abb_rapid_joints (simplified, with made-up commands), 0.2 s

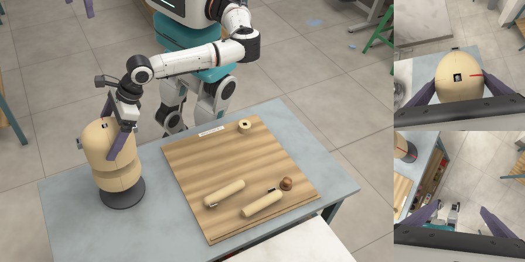R joints 142 31 -113 91 -47 97 -127, 412 -157 429, 0 0 -100, 0 -100 0, 128. L joints 111 48 -109 78 -79 60 6, 653 291 274, 47 -19 -87, -38 -92 -1, 118. Torso joints 379. Base. Camera 946 953 1078, -47 -47 -75, -70 71 0
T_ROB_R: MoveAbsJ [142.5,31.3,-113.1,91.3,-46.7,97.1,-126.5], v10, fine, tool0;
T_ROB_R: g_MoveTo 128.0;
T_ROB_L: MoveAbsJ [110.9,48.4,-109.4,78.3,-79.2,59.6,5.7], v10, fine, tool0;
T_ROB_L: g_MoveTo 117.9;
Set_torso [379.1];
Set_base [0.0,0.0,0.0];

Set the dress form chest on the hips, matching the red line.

T_ROB_R: MoveAbsJ [142.5,31.4,-113.1,91.5,-46.8,97.1,-126.5], v10, fine, tool0;
T_ROB_L: MoveAbsJ [109.0,49.0,-111.0,79.6,-80.4,56.0,6.4], v150, fine, tool0;
T_ROB_L: g_MoveTo 107.9;
Set_base [0.1,0.0,0.0];
